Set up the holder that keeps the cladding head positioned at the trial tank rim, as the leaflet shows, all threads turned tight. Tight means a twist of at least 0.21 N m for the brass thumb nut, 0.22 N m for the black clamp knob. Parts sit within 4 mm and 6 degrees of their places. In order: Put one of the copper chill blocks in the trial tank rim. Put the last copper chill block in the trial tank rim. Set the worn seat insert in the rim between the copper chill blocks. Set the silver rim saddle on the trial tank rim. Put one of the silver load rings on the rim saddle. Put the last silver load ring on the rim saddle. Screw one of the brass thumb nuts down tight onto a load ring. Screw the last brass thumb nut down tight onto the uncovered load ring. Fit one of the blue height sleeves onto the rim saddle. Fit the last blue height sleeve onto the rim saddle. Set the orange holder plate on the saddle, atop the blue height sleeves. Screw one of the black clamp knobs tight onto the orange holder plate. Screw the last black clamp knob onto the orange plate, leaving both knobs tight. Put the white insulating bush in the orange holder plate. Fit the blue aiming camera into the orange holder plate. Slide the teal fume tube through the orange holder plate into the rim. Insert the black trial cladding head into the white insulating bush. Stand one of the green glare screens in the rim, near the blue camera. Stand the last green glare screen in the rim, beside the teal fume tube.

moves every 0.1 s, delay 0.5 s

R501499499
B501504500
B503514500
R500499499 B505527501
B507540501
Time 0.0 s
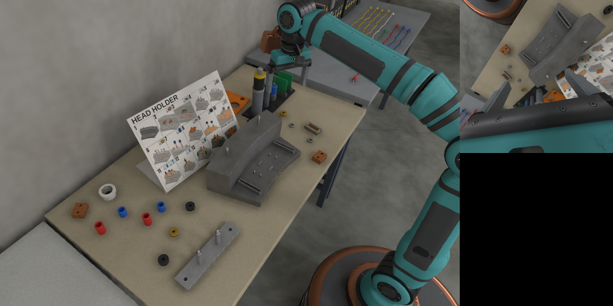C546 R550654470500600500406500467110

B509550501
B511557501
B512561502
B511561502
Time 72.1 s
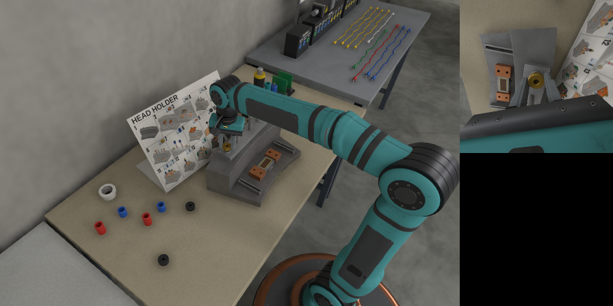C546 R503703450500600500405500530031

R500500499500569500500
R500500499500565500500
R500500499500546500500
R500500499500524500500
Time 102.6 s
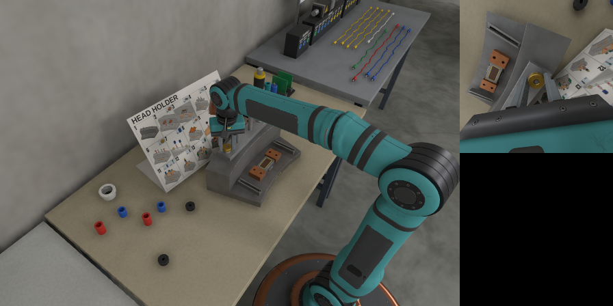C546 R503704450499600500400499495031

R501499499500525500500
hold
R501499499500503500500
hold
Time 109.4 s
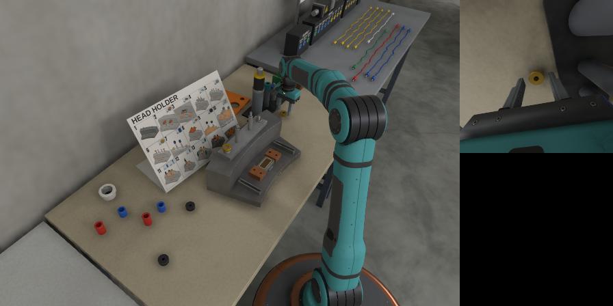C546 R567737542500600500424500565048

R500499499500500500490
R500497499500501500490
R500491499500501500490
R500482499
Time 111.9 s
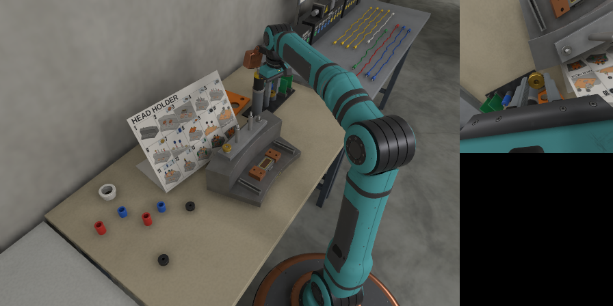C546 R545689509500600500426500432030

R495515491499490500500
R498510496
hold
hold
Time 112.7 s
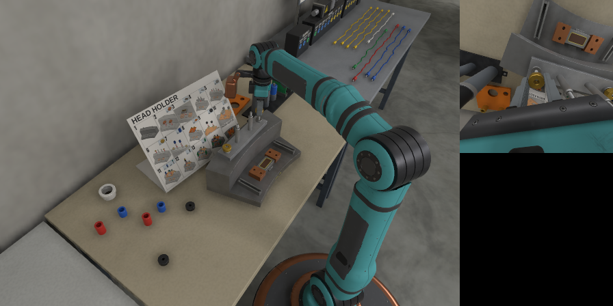C546 R533696492500600499489499401030

R502499499
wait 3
R501503500501499500500
R501507500
R501510500
R501510499
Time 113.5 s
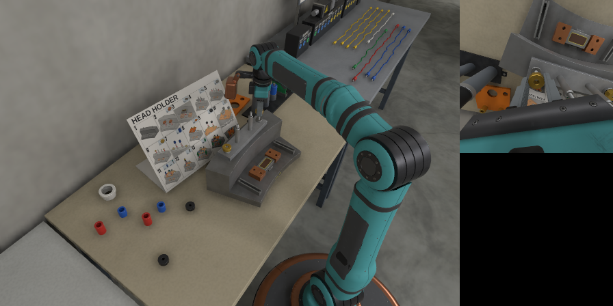C546 R534697492500600499489499401030

R501510499
R500509499
hold
hold
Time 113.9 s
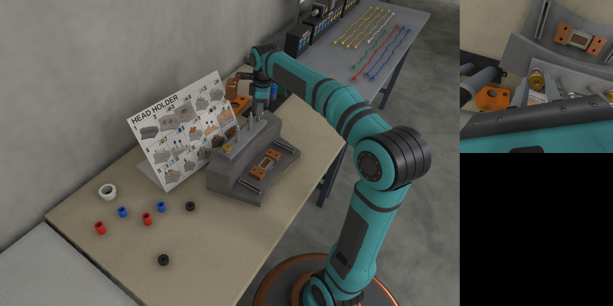C546 R534698492500600500490500400030

hold
R501500499500522500500
R501500499500545500500
R501500499500561500500
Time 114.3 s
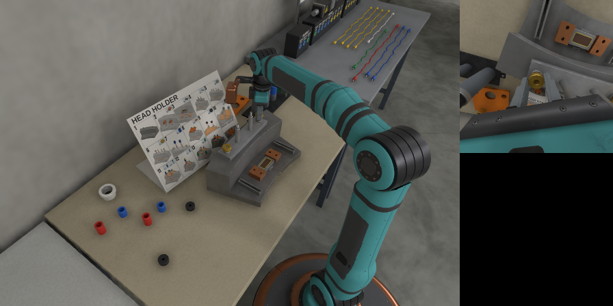C546 R534702492500600500490500400031

R501500499500565500500
R501500499500566500500
R501500499500567500500
R501500499500567500500
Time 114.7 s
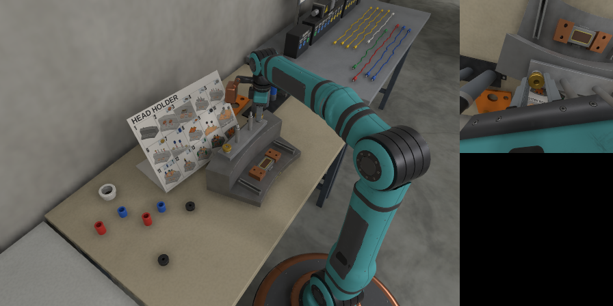C546 R534702492500600500478500403030

R501500499500567500500
R501500500500567500500
R501500500500567500500
R501500500500567500500
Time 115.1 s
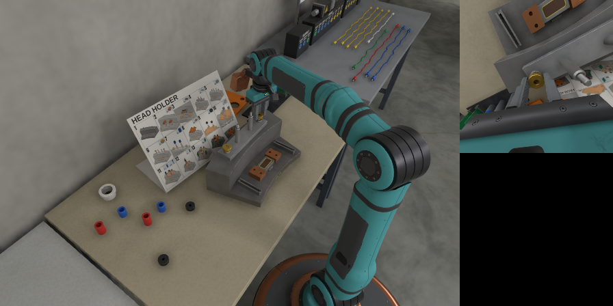C546 R534702492500600500416500446030

R501500500500567500500
R501500500500567500500
R501500500500567500500
R501500500500567500500
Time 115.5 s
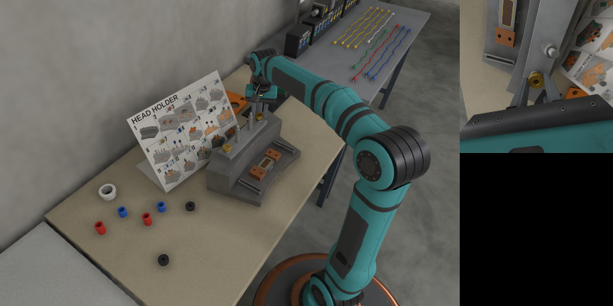C546 R533702492500600500403500522030

R501500500500567500500
R501500500500566500500
R501500500500566500500
R501500500500567500500
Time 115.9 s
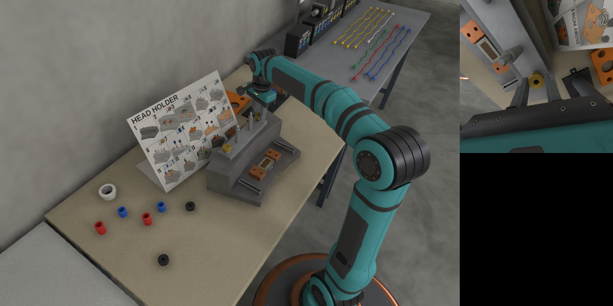C546 R533702492500600500448500585030

R501500500500563500500
R501500500500545500500
hold
hold
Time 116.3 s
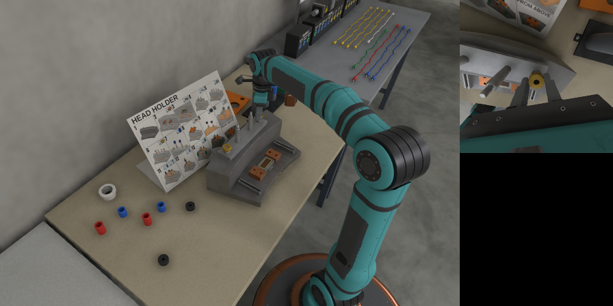C546 R533702492500600500524500597030

hold
hold
R501500500500501500511
hold
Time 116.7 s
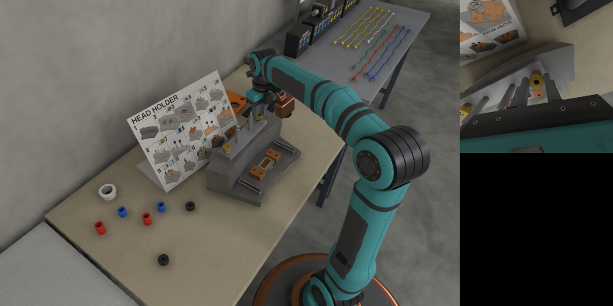C546 R533703493500600500579500562030

R501500499
hold
R501498498501496500500
R501498499501477500500
R501497499500456500500
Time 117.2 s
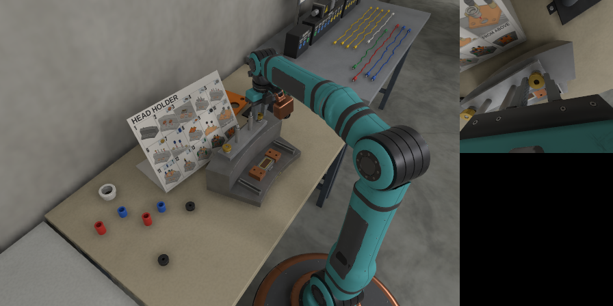C546 R533703493500600500581500559039

R500497499500440500500
R500498499500434500500
R500499499500433500500
R501499499501433500500
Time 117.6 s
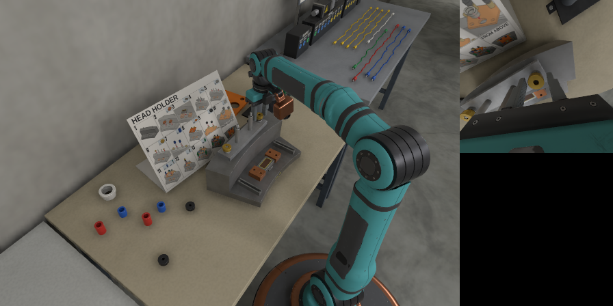C546 R534703493500600500580500559041

R501499499501433500500
R501498499501432500500
R500498499500432500500
R500499499500432500500
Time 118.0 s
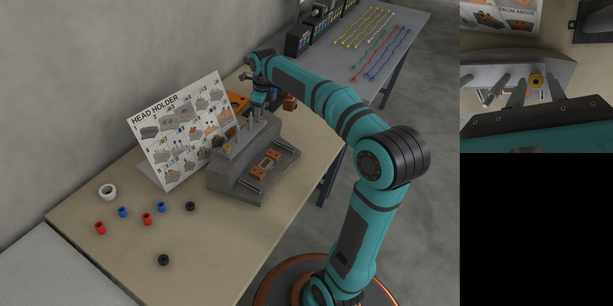C546 R534702493500600500532500595041

R500499499500433500500
R501499499501433500500
R501499499501433500500
R501499499501432500500
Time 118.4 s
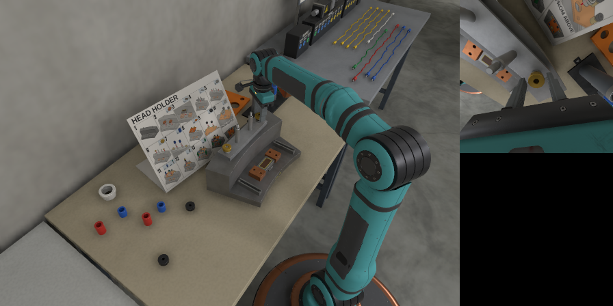C546 R534702492500600500453500588041

R500499499500432500500
R500499500500433500500
R501499500500433500500
R501499499500433500500
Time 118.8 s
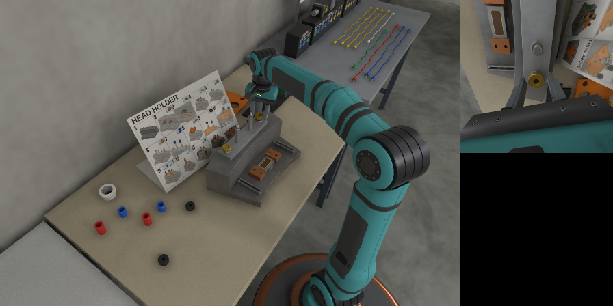C546 R534702493500600500404500527041

R501498499500432500500
R500498499500432500500
R500499500500433500500
R500499499500433500500
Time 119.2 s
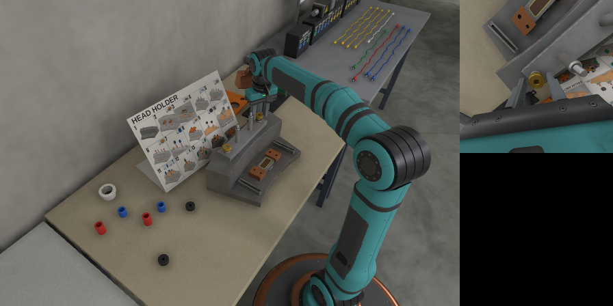C546 R534702492500600500414500448041

R501499499500433500500
R501499499500432500500
R501499500500432500500
R500499500500433499500
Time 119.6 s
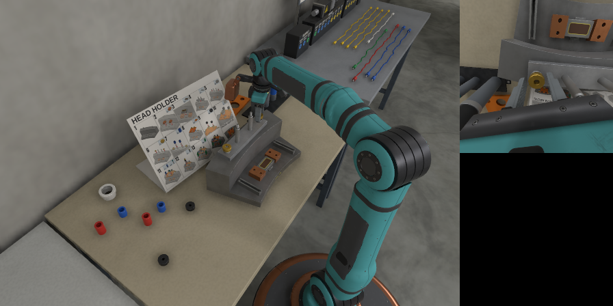C546 R534702492500600501479501402041

R500499499500433499500
R500499499500440499500
R501499499500451500500
R501499499500468500500
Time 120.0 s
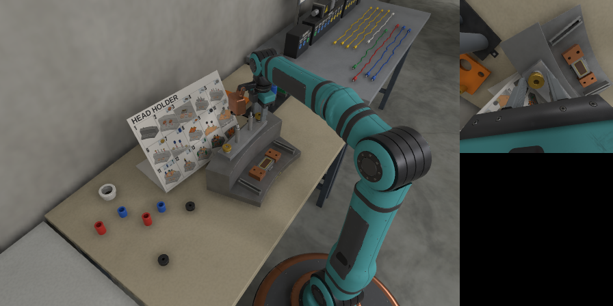C546 R534702492500600501556501417041

hold
R500498499
R500498499500499499500
hold
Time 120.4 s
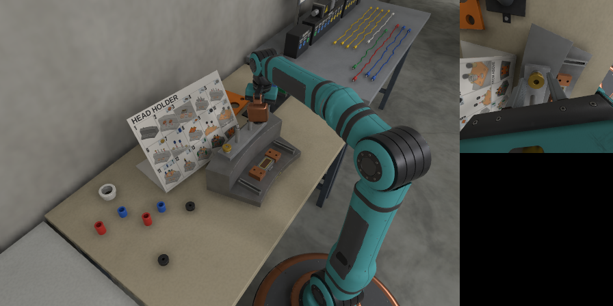C546 R534703492500600501598501482041

R500499499500500500500
hold
hold
R501499499500500500460
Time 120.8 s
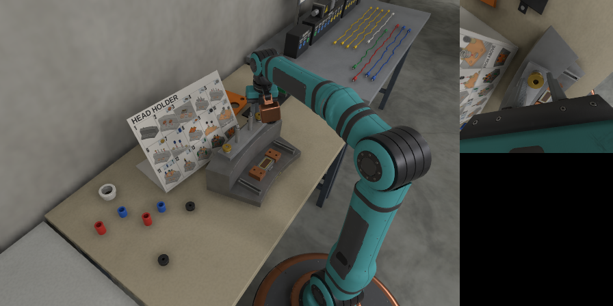C546 R534702492499600500599501510041

hold
hold
hold
R501499500500507500500
R501499500500527500500
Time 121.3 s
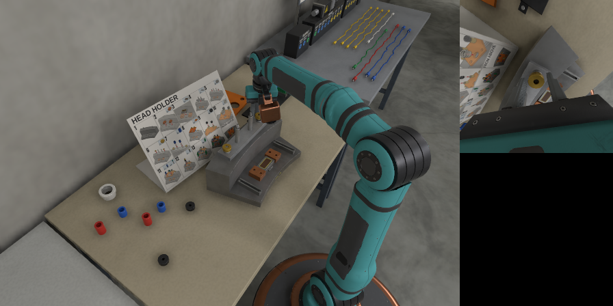C546 R534702492500600500599500511041

R501499500500549500500
R501499500500563500500
R501499499500568500500
R501499499500568500500
R501499499500569501500
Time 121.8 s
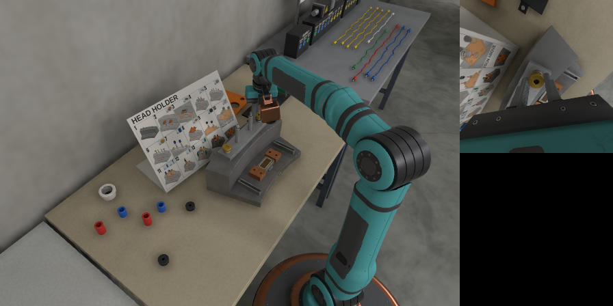C546 R533702492500600500600500509030

R501499500500569501500
R501499500500569501500
R501499500500568501500
R501499500500568500500
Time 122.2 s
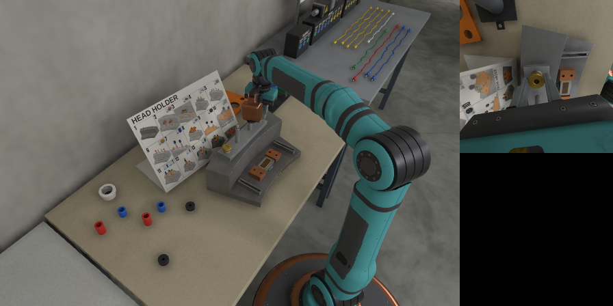C546 R533702492500600500585500447030

R501499500500569500500
R501499499500569500500
R501499499500569500500
R501499499500569500500
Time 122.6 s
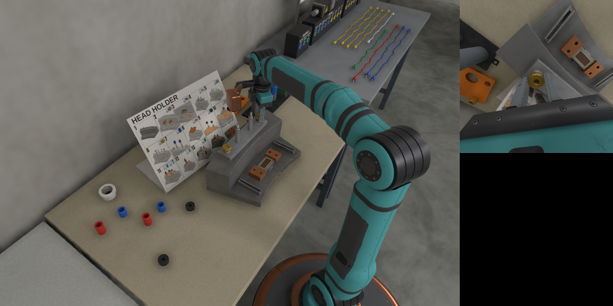C546 R533702492500600500519500402030

R501499500500568500500
R501499500500568500500
R501499500500568500500
R501499500500568500500
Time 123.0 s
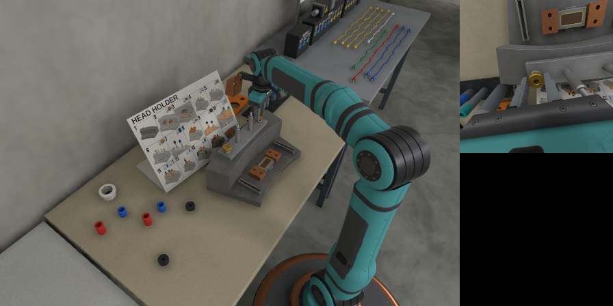C546 R533703492500600500441500419030

R501499500500569500500
R501499500500569500500
R501499500500569500500
R501499500500568500500
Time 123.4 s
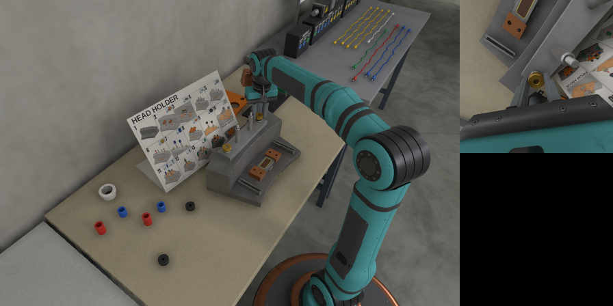C546 R533703492500600500401500489030

R501499500500568500500
R501499500500568500500
R501499500500568500500
R501499500500568500500
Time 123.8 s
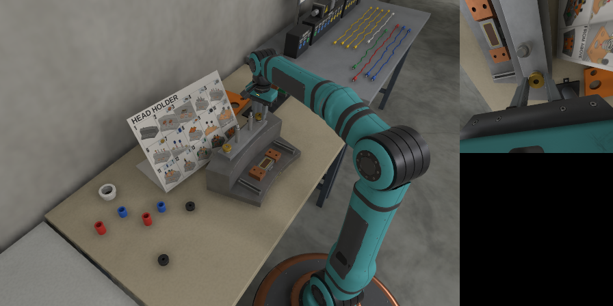C546 R533703492500600500424500565030

R501499500500568500500
R501499500500562500500
R501499500500541500500
R501499500500520500500
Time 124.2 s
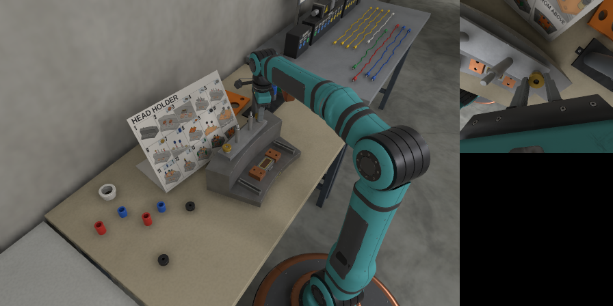C546 R533703492500600500496500600030

hold
hold
hold
R501499500501500500511
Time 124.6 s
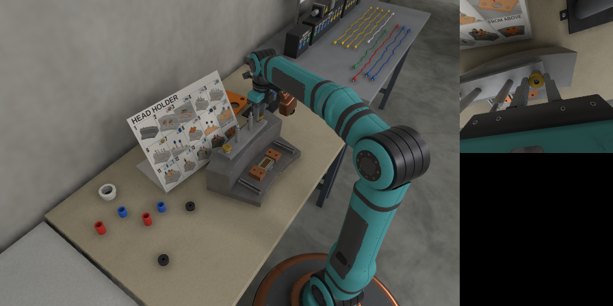C546 R533703492500600500569500572030

hold
R501499499500499500500
R501499499500483500500
R501499499500462500500
